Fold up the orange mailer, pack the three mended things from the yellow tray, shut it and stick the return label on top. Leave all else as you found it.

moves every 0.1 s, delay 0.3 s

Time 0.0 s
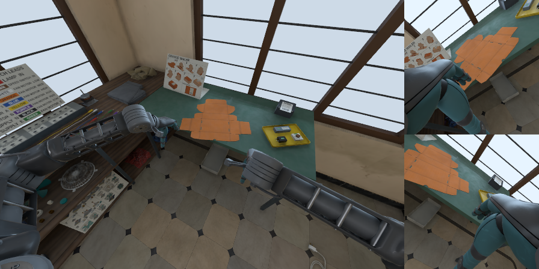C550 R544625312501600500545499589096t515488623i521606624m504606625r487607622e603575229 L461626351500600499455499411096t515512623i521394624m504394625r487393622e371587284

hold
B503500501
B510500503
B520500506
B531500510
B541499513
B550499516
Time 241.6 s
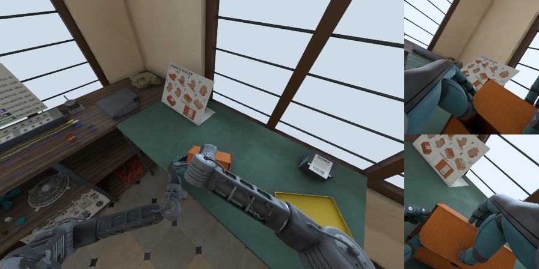C550 R503634326504599516527484595058t515510624i521583626m504583625r487583622e571601245 L482644331559527576569532436011t516467625i522439627m505444624r488443621e385636253

Rt500507499i500496499m500498499r500495500 Lt500502500i499496499m499496501r500496500
Ri500496500m500498500 L500500500500501500500t499502500i499498499m499495501
Rm500498500r500497500 L500499498t499504500i499496499m499493501r500493500
Rt499508499i500496500m500497500r500499500 L499499496i500498499
Rr500499500 L498499490t500505500i500496499m500494500r500494500
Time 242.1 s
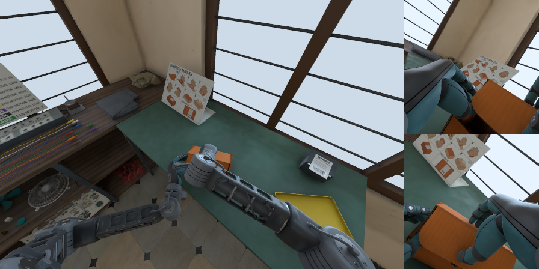C550 R503634326504599515527484595057t516510625i521581625m504582625r487579622e571601245 L482644331559527576569532435012t516467625i521437627m504442624r488441621e385635253

Ri500495500m500496500 L496499482t500504500
Rt500506500 L493498475500501501500t500506500i500496500m500494500r500495500
Rt500504500i500497500m500497500 L489496473500502502500i500497500e481486494
Rt500502500i499498499r500499500 L485493484500505506500t500505500i500496500m500495500r500495500e474475504
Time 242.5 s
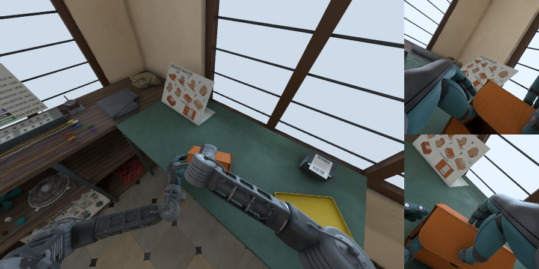C550 R503634326504599515527484595054t515512624i521580625m504581625r487578622e571601245 L481643328559527576569532435022t515472625i521434625m504435625r488434621e383635251

Ri499499499m500499499 L482490505501510511500e467461518
Rt500501500m500499500 L480488522502513514500t500504500i500495500m500495500r500495500e464449527
Ri500500501 L479487528503514515500t500503500e467439531
Rt500501500m500499500 L479487528502514516500t500505500i500495500m500495500r500496500
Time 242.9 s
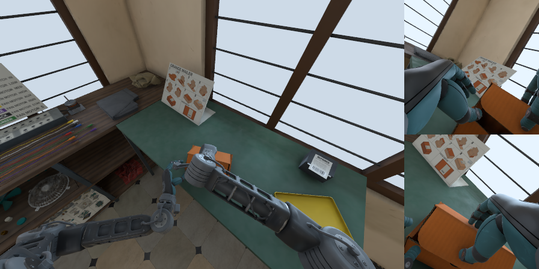C550 R503635326504599515527484595052t515512624i521579625m504580626r487578622e571602245 L476642320561530573564536432033t515477625i521429625m504429625r488428621e373626253

L480488527502513516500
L482488526502513515500t500505500i500496500m500496500r500496500
L484489525502513515500
Ri500500499 L487491523502514516500t500505500i500496500m500496500r500495500
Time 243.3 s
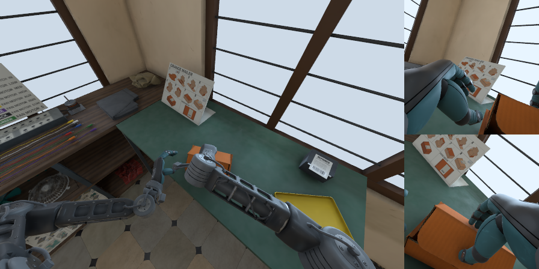C550 R503634326504599515527484595053t515511624i521580626m504580625r487577622e571601245 L468637330567542561540550423043t515482625i521424625m504424625r488424621e361599265

L492493521502514516500
L497496518502513516500t500505500i500495500m500495500r500495500
L502498515502513515500
L506500513502514515500t500504500i500495500m500495500r500496500
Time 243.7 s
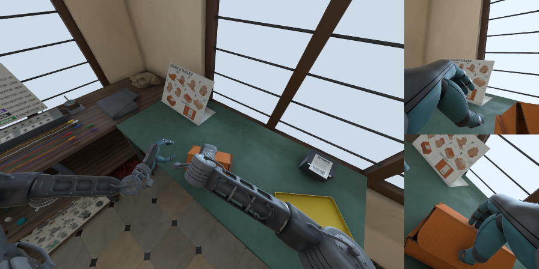C550 R503634326504599515527484595054t515511624i521579625m504580625r487577622e571601245 L462634340567555550513557419052t515487625i521420625m504420625r488419621e361571274

Rt500501500 L508502512502514515500r500497500
L509502511502513515500t500505500i500496500m500496500r500495500
L510503510501513516500i500497500m500497500
L510502510501514516500t500505500i500495500m500495500r500495500
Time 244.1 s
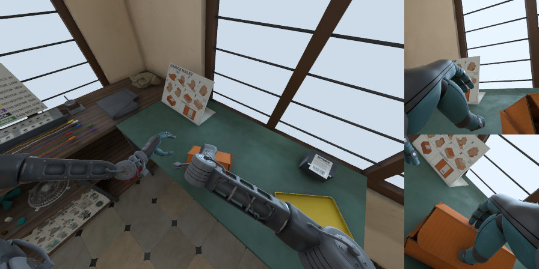C550 R503634326504599515527484595054t515511624i521580625m504580625r487577622e571601245 L463634346562568539484559421062t515491625i521415625m504415625r488414621e362565275

L510502511502514515500r500497500e508498511
L510502511502513514500t500504500i500496500m500495500r500496500
L511502510502513514500m500497500
L512501510502514515500t500505500i500496500m500496500r500496500
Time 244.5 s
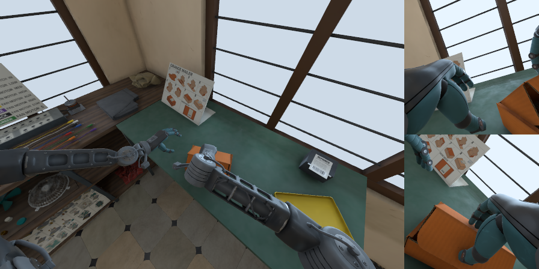C550 R503634326504599515527484595054t515511624i521580625m504580625r487577622e571601245 L466635349553580529457554428072t515496625i521410626m504410625r488409621e363567277

L512503510502514515500r500497500
L511503510502514515500t501505500i500495500m500496500r500495500
L511502510502513515500
L511502510502514515500t500504500i500496500m500495500r500495500
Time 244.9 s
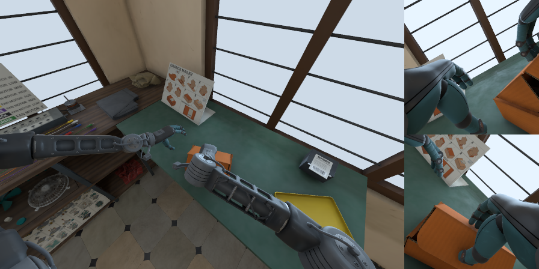C550 R503634326504599515527484595054t515510624i521580625m504579625r487577622e571601245 L469636353540589522434545440081t514501625i521405626m504405625r488405621e372558286

L511502511502514515500r500497500
L510504510502513515500t500504499i500496499m500495500r500496500
L511503510502513515500
L512505509502514515500t500504499i500496499m500496500r500496500
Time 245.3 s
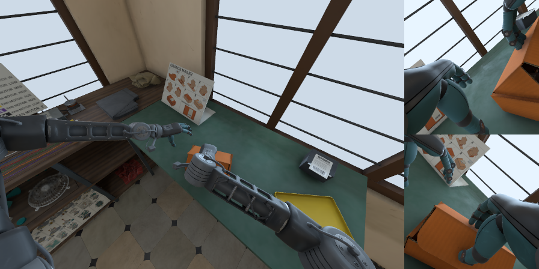C550 R503634326504599515527484595054t515510624i521580625m504579625r487577622e571601245 L473638357524595518415530456091t515507625i521400626m504400625r488399622e380554293

L515507509502514515500r500497500
L521514505502512513500t500503499i500498499m500497500r500497500
L530526498501508509500i500499500e541502520
L532533492500504505500e538505517
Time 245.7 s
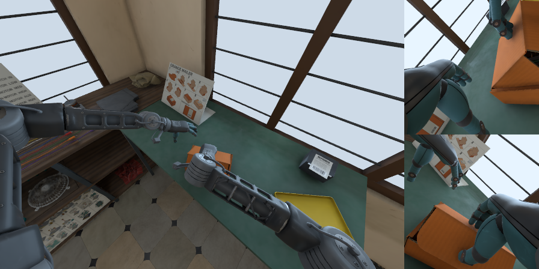C550 R503634326504599515527484595054t515510624i521580625m504579625r487577622e571601245 L477640361507598518404511474096t515511623i521396624m504396625r487395622e392551300

Rt500501500i500503500m500503500r500506500 L526528492500502502500e529506512
L516517495e518505507
L507507498
hold
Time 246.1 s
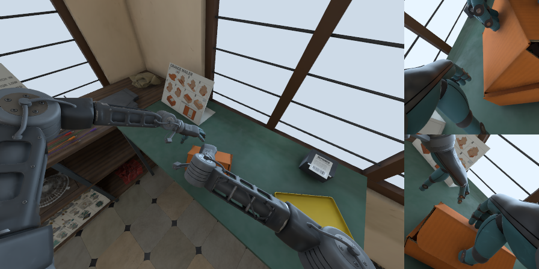C550 R503635326504599515527484595054t515510624i521580625m504579625r487577622e571601245 L488650361497598518401500484096t515513623i521394624m503394625r487393622e407552306

hold
Rt499502500
hold
Rt499502501 L499501498
L497502493
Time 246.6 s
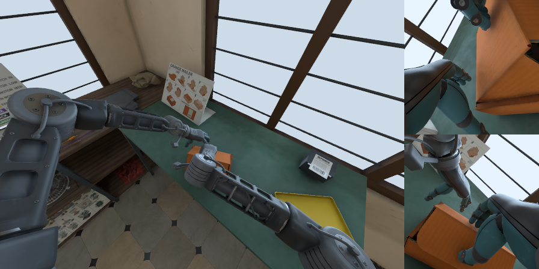C550 R503634326504599515527484595057t515510624i521582625m504582625r487583622e571601245 L491653360497598519401500485096t515513623i521394624m503394625r487393622e409553307

R501502501503500498500t500504500i500498500m500499500r500494500 L496503489
R501504501510500496500t500509499i500496500m500498500 L495504487
R501507501517501495500i500496500 L496503490
R501508500519501495500t501508499i500496500m500498500r500497500e506506495
R501508500520500495500i500498500e504505496
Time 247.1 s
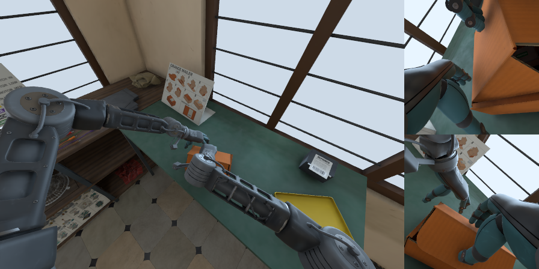C550 R503635326505598518527481594056t515511625i521581625m504582625r487580622e572602245 L489654357497598519401500484096t515513623i521394624m503394625r487393622e408551306

R500508500520500494500e503506496 L500501497
R500510499520500494500t500504500e500508496 Li502502501
R499513497519500494500 Li503502501
R499516495518500495500
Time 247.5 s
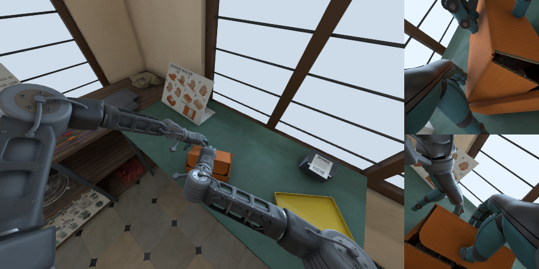C550 R503637327512590543525456586047t515517624i521577625m504580625r487576622e574604243 L489654355497598519401501484096t515513623i520393624m503394625r487393622e408550306

R498519493515501495500 Li503502501
R498517492 Li503502501
R498509493496500501500t500504500i500496500m500496500r500498500 Li503502501
R499501495486499505500t500503500i500497500m500498500r500499500e504496500 Li504502501
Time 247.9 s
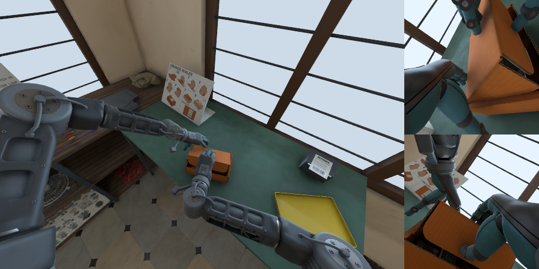C550 R503641326518575564521434572044t515519623i521577625m504580625r487576622e572609241 L489654355497598519401501484096t515513623i520393624m503394625r487393622e408550306

R499498496481499506500t500501500i500499500m500501500r500499500e505492502
R499499495481500506500t500499500i500502500m500503500r500502500
R497503492481500505500t500496500i500503500m500504500r500503500
R496507489481500505500t500498500i500500499m500501500r500501500 Li501501500
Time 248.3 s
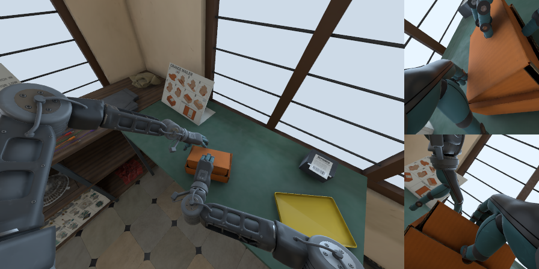C550 R502643324517580558522440577044t515519624i521578625m504579625r487577622e573608241 L489654355497598519401501484096t515513623i522395624m503394625r487393622e408550306

R496510488483499505500t500497500i500501500m500501500r500501500
R497514489486499505500m500501500r500501500 Li500499500
R497517491491500503500 Li499498499
R498517494e499504498 Li498498500
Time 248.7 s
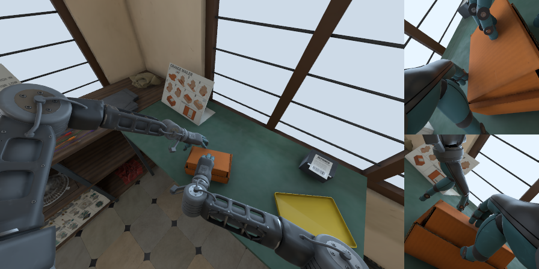C550 R501645320511593535526464589051t515517624i521581625m504584625r487579622e573608241 L489654355497598518401500484096t515513623i523396625m503394625r487393622e408550306

R499515497m500497500
R500511499
R501510499m501496500
hold
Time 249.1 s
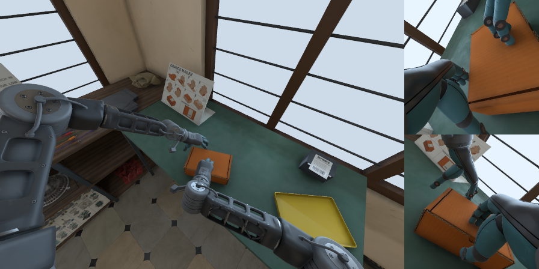C550 R500651317507596525527474593054t515516624i521582625m504587625r487580622e573610240 L489654355497598519401500485096t515513623i522394624m503394625r487393622e408550306

Rm501495500
hold
hold
Ri500501500m501494500
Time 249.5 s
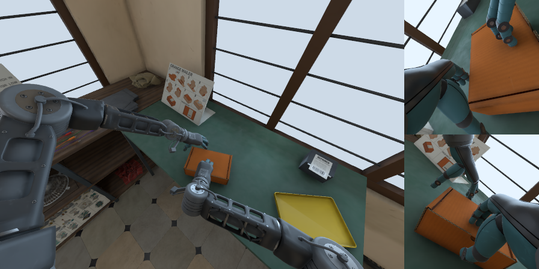C550 R500651317507596528527471592053t515515624i521582625m504586625r487580622e573610240 L489654355497598519401500485096t515513623i521394624m503394625r487393622e408550306

hold
hold
Ri500501501m501493500
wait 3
Rm500493501
Ri500502501
hold
Rm500493500
Ri500503500
hold
Rm500492500
hold
hold
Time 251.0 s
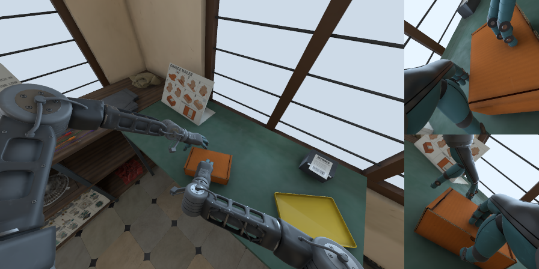C550 R500651317508596528526471592053t515515624i521582626m504585625r487580622e573610240 L489654355497598519401500485096t515513623i521394624m503394625r487393622e408550306

Ri500500499
Ri500499500
Ri500498500
Ri500498500
Rm500493501
hold
Ri500498500
hold
hold
hold
Rm500494501
Ri500498500
hold
hold
Ri500497500
Rm500494502
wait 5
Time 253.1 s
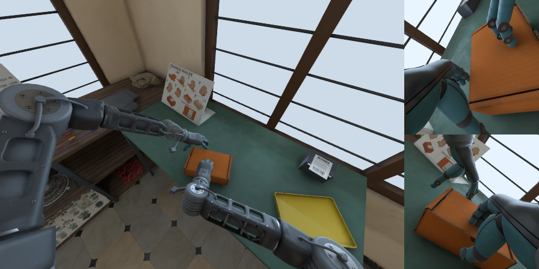C550 R500651317508596528526471592052t515515624i521580624m504584625r487580622e573610240 L489654355497598519401500485096t515513623i521394624m503394625r487393622e408550306

Ri500500499
Rm500495501
hold
Ri500501501
R500504497m500494501 L499495504
R500494496m500493501 L498485513
R506481494498501501500t500498500i500499500m500492499 L492472517t500499500i500501500m500501500r500501500
R517469494501502500500m500495499e516487499 L482461513e475493489
R531468492503503498500t500500501i500498500r500499499 L480460506499501501500t500497501i500503501m501504500r500504500e473492487
R545475490505504497500m500501500 L485471499498502501500t500497501e480495490
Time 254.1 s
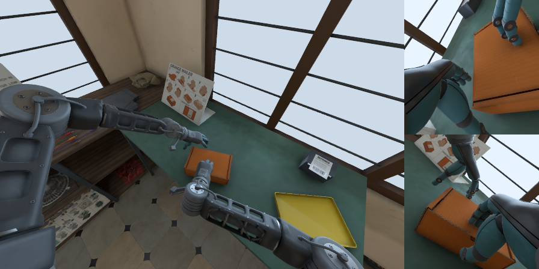C550 R500649316508596526527473593050t515515624i521581625m504580626r487580622e574609240 L488650358497598519401500485096t515513623i521394624m503394625r487393622e405550305

R554482488506504496500t501503500m500499500r500497500 L492484494497503501500t500495501i500505501m500505500r500505500
R557484488506505496500t501508499i500496500m500497500r500498500 L497491492497503501500t500492502i500505501m500500501
R556485488506505496500t500503500i500498500m500499500r500497500e538489471 L498493492497503501500t500494500i500505500m500505500r500504500
R556486489507505496500t500510499i500494499m500497499e536487469 L498495492496502501500t500489502i500505501m500503500r500504500
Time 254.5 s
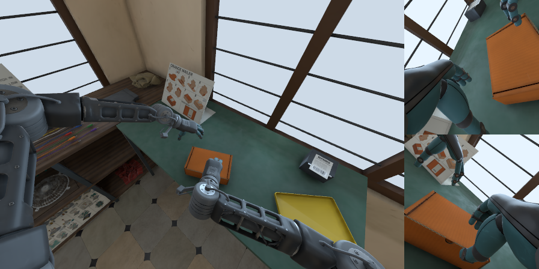C550 R514638313511595530530468590048t515515625i521579625m504578625r487579621e587604235 L481637360497598517401499486096t515510624i521397625m504397625r488397622e397547301

R557488490507506495500t499500500i500499500m500499500r500498500e534488467 L499497492496502501500t500480502i499510502m500507500r500505500
R558491491507506495500t500498500i500499500e530491465 L500497492497503501500t500499500i500503500m500505500r500504500
R557494493508507495500t500496501i500500501r500498500e527492464 L499497492497503501500t500503499m500505500r500505500
R558497495509507495500r500499500e524491464 L499498492497502501500i500498499m500505500r500504500
